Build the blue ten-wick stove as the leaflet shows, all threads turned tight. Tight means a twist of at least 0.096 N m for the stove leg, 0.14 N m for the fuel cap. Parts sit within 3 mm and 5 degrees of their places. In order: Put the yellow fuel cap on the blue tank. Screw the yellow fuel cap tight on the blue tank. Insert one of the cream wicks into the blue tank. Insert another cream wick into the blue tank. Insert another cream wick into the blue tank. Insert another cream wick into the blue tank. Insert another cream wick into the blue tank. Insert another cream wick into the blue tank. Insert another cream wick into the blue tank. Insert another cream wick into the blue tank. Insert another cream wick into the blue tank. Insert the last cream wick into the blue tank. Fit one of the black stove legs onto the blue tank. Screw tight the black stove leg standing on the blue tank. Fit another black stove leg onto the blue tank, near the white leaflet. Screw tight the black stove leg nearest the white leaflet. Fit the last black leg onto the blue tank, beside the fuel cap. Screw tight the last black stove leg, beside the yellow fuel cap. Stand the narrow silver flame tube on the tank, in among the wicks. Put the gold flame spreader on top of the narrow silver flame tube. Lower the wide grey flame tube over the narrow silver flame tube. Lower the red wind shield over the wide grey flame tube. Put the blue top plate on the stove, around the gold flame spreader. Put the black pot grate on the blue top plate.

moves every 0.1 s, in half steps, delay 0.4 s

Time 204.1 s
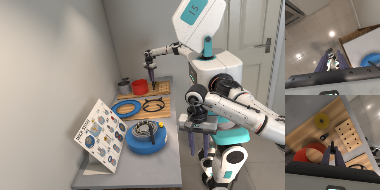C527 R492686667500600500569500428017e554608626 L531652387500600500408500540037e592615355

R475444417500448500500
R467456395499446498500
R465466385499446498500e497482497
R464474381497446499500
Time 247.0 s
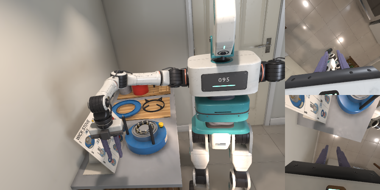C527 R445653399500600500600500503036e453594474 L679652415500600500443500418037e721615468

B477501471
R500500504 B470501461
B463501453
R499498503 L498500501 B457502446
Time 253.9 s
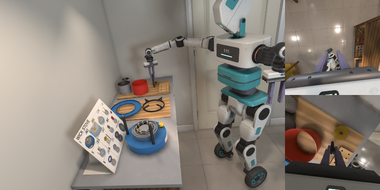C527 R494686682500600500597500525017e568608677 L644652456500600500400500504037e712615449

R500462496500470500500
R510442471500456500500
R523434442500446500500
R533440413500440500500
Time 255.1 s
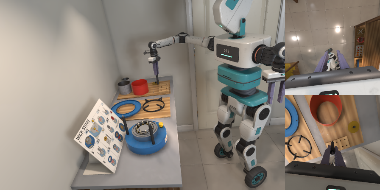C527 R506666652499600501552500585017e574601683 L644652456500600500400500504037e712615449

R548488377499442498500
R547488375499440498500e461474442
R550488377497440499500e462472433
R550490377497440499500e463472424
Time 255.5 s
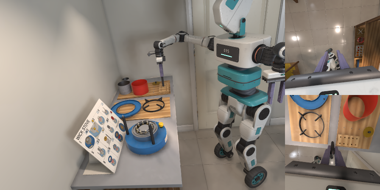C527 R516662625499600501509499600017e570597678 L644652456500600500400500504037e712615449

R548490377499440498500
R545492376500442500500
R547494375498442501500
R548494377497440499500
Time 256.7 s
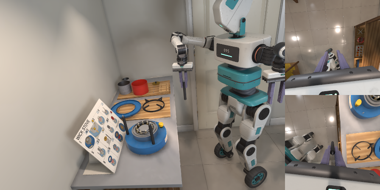C527 R549657545500600501405500530017e552588620 L644652455500600500400500504037e712615449

hold
hold
hold
B501500500
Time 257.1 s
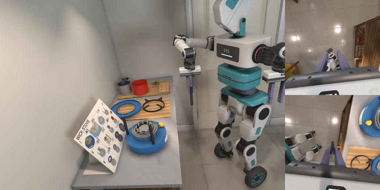C527 R556659529500600500401500514017e554590604 L644652455500600500400500504037e712615449

B507500499
B518500497
R497500499 B530500496
B541500494
B551500492
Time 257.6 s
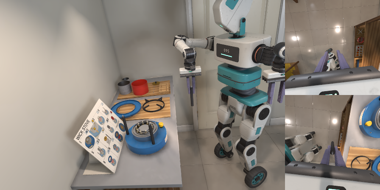C527 R555660528500600500401500515017e553590603 L643652455500600500400500504037e711615448

B558499491
B562499491
B564499491
B563500490
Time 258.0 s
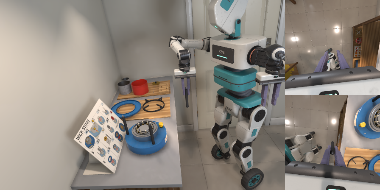C527 R541660525500600500401500516017e538590599 L628652451500600500400500505037e693615442

B560500491
B554500492
B545499493
B535499494
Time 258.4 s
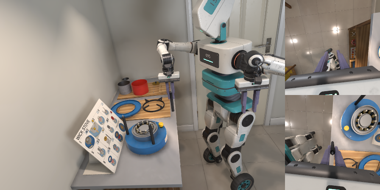C527 R517660520500600500402500519017e519590595 L603652443500600500400500508037e671615434

B523500496
B511500499
hold
hold
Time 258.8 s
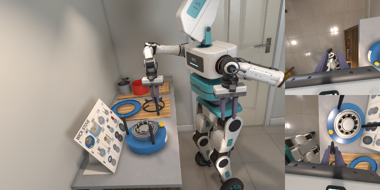C527 R493660515500600500402500521017e497590590 L576652436500600500401500510037e645615425

hold
hold
hold
hold
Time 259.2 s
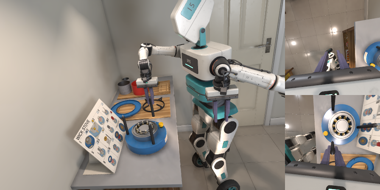C527 R487660514500600500402500522017e491590589 L570652435500600500401500511037e638615424

R502516499
R503532497
R502536495
R501530497
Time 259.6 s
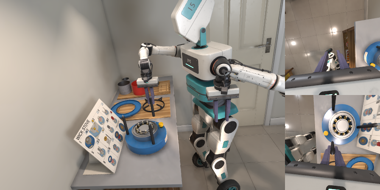C527 R487660514500600500402500522017e491590589 L570652435500600500401500511037e638615424

R502518499
hold
R500500500
hold
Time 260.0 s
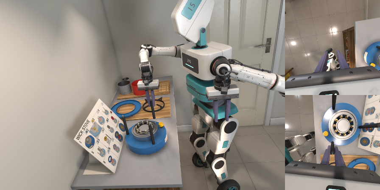C527 R488665513500600500402500522017e491593588 L570652435500600500401500511037e638615424

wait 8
R503498501
hold
hold
hold
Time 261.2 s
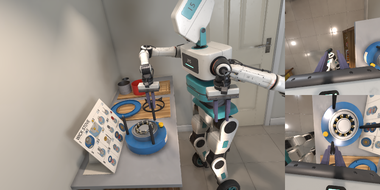C527 R488668513500600500402500522017e490594588 L570652435500600500401500511037e638615424

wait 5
R500510500
R500520500
R502524499
R500522500500498500500
R500514500
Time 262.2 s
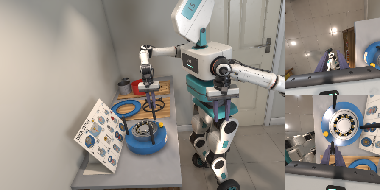C527 R488667513500600500402500522017e490594588 L570652435500600500401500511037e638615424

R500506500
hold
hold
hold
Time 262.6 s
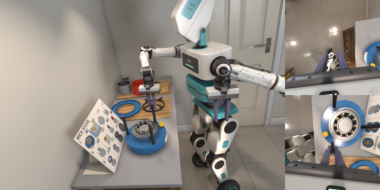C527 R488672513500600500402500521017e490596588 L570652435500600500401500511037e638615424

hold
hold
hold
hold
R502502499500536500500
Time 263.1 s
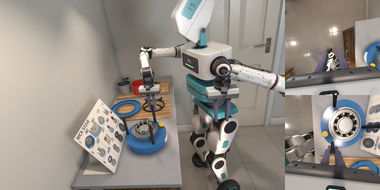C527 R488673514500600500402500521017e490597588 L570652435500600500401500511037e638615424

R502502499500572500500
R500502500500596500500e504486499
R500502500500610500500
R500502500500618500500
R500502500500618500500e505482496
R500502500500618500500
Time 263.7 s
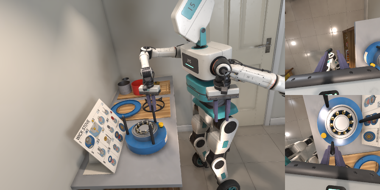C527 R488673513500600500411500546017e490596588 L570652435500600500401500511037e638615424

R500502500500618500500
R500502500500618500500
R501502502500618500500e509478495
R501502502500618500500
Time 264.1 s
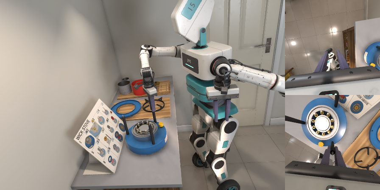C527 R488673513500600500487500599017e491591587 L570652435500600500401500511037e638614424

R501502502500618500500
R501502502500618500500e511476494
R501502502500620500500
R503502501500618500500
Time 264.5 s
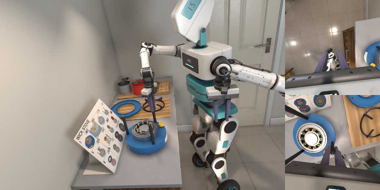C527 R488673514500600500560500580017e492588587 L570652435500600500401500511037e638615424

R503502501500618500500
R503502501500618500500e517472489
R503502501500618500500
R503502501500618500500
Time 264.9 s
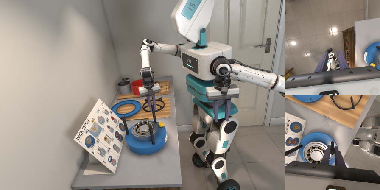C527 R488673514500600500600500492017e495582585 L570652435500600500401500511037e638615424

R503502501500618500500
R504502500500618500500
R504502500500618500500e526468479
R504502499500618500500
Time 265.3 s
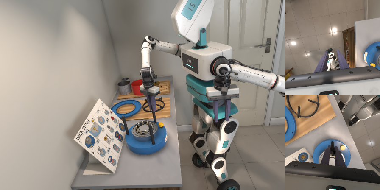C527 R488673514500600500566500424017e498578583 L570652435500600500401500511037e638615423

R504502499500618500500e518482485
R504502499500618500500e505496496
R504502499500618500500
R502502499500618500500
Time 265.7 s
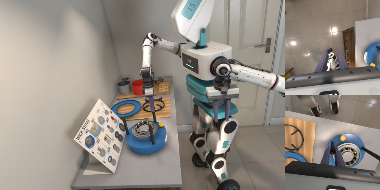C527 R488673514500600500482500402017e503572580 L570652435500600500401500511037e638615423

R502502499500612500510
R502502499500586500507
R502502499500554500500
R502502499500526500500
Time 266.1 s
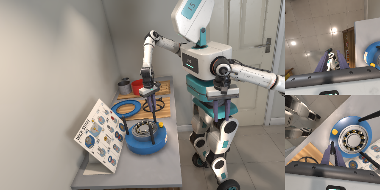C527 R488673514500600500412500452017e506569577 L570652435500600500401500511037e638615424

hold
hold
hold
hold
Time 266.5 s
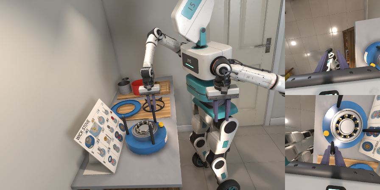C527 R488673514500600500401500515025e511566573 L570652435500600500401500511037e638615424

R499500498500468500500
R500500500500432500500
R500500500500408500500
R500500500500396500500
R500500500500392500500
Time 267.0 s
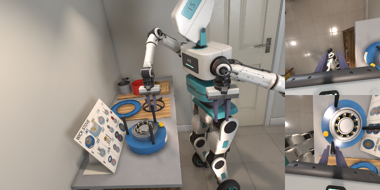C527 R488673513500600500400500509024e510566573 L570652435500600500401500511037e638615424

R500500500500390500500
R500500500500388500500
R500500500500388500500
R500500500500390500500
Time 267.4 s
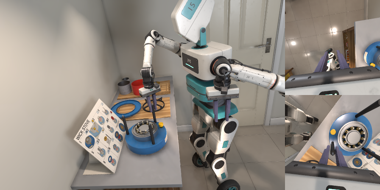C527 R488673513500600500415500447024e506569577 L570652435500600500401500511037e638615424

R500502500500390500500
R498502501500390500500
R500500500500390500500
R500500500500390500500
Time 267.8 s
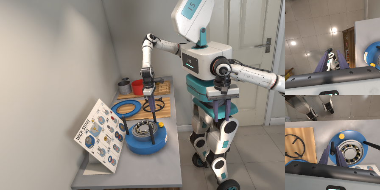C527 R488673513500600500493500400024e499577582 L570652435500600500401500511037e638615424

R500500500500388500500
R500500500500388500500
R500500500500390500500
R502500499500390500500e493516509
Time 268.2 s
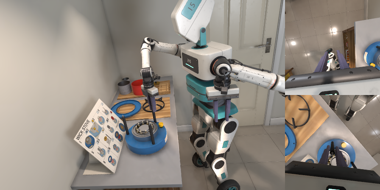C527 R488673513500600500561500421024e496581584 L570652435500600500401500511037e638615424

R500500500500388500500
R500502500500388500500
R500500500500390500500
R501500502500390500500e495512504
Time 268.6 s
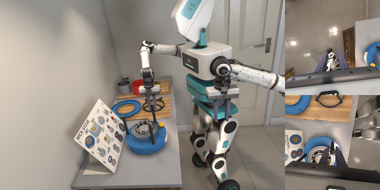C527 R488673514500600500600500492024e493586586 L570652435500600500401500511037e638615424

R500500500500388500500
R502500499502388499500
R500500500502390499500
R500500500500390500500
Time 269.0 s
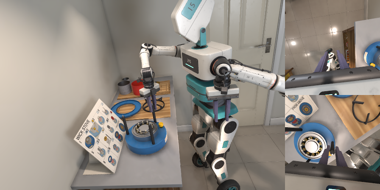C527 R488673513500600500572500569024e492591587 L570652435500600500401500511037e638615424

R500502500500388500500
R500500500500388500500e498508501
R500500500500390500500
R498500501500390500500
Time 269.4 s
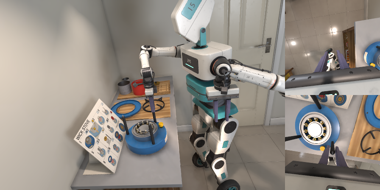C527 R488673513500600500497500600024e491594588 L570652435500600500401500511037e638615424

R500500500500394500484
R500500500500418500500
R500500500501448502500
R500500500501476502500
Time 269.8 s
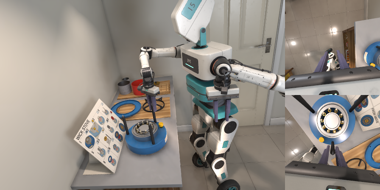C527 R488673514500600500418500557024e490598588 L570652435500600500401500511037e638615424

R502500499500492500500
hold
hold
hold
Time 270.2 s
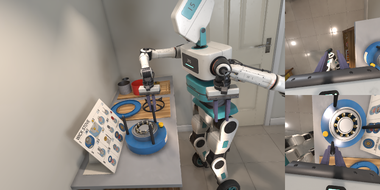C527 R488673514500600500401500517017e489599588 L570652435500600500401500511037e638615424

hold
R502500499500534500500
R502500499500572500500
R502500499500596500500e504484499
R500500500500608500500
R500500500500614500500
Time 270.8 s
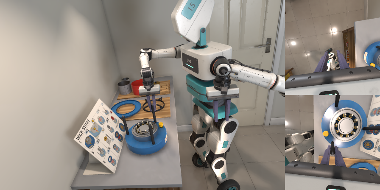C527 R488673514500600500401500516017e489599588 L570652435500600500401500511037e638615424

R500500500500616500500
R500500500500616500500
R500500500500616500500e506480498
R500500500500616500500
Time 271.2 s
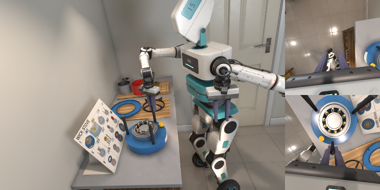C527 R488673514500600500440500580017e490596588 L570652435500600500401500511037e638615423

R500500500500616500500
R500500500500618500500
R501500502500618500500
R501500502500616500500e509476495
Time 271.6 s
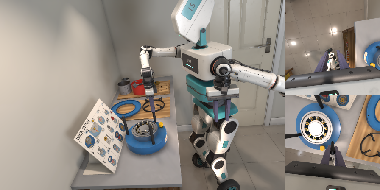C527 R488673513500600500523500597017e491593587 L570652435500600500401500511037e638615423

R501500502500616500500
R503500501500616500500
R501500502500616500500
R503500501500616500500
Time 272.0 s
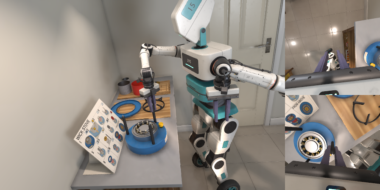C527 R488673513500600500585500553017e492590587 L570652435500600500401500511037e638615423

R503500501500616500500e514472491
R503500501500616500500
R503500501500616500500
R503500501500616500500
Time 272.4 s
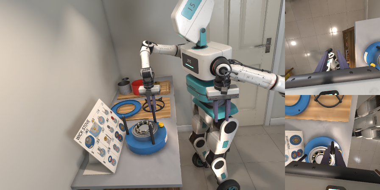C527 R488673513500600500591500459017e494585585 L570652435500600500401500511037e638615423

R503500501500616500500
R503500501500616500500
R502500499500616500500e523468483
R502500499500616500500
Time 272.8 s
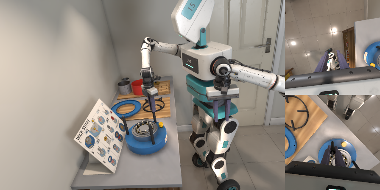C527 R488673514500600500527500404017e497579583 L570652435500600500401500511037e638615424

R502500499500616500500
R502500499500616500500
R502500499500612500510
R502500499500584500507
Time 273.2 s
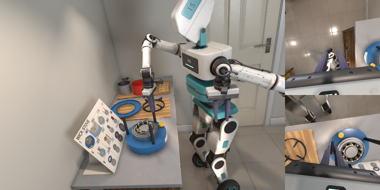C527 R488673514500600500444500417017e502573580 L570652435500600500401500511037e638614424

R502500499500552500500
R502500499500526500500
hold
hold
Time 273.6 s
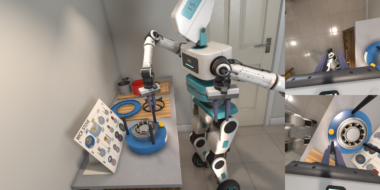C527 R488673514500600500401500486017e507568576 L570652435500600500401500511037e638615424

hold
hold
R500500500500466500500
R500500500500430500500
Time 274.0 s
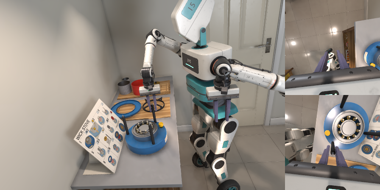C527 R488673514500600500400500503024e508568575 L570652435500600500401500511037e638615424

R500500500500406500500
R498500501500392500500
R500500500500384500500
R500500500500384500500
R500500500500384500500
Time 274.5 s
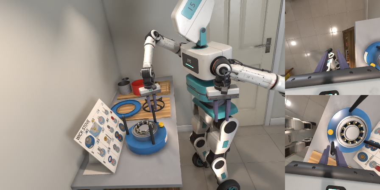C527 R488673514500600500409500460024e505570578 L570652435500600500401500511037e638615424

R500500500500384500500
R500500500500384500500
R500500500500384500500e487520511
R500500500500384500500
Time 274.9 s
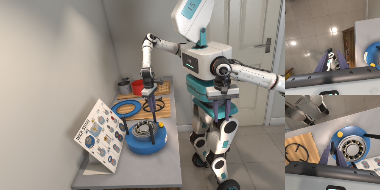C527 R488673514500600500472500404024e499576582 L570652435500600500401500511037e638615424

R500500500500384500500
R500502500500384500500
R500502500500384500500
R500500500500384500500
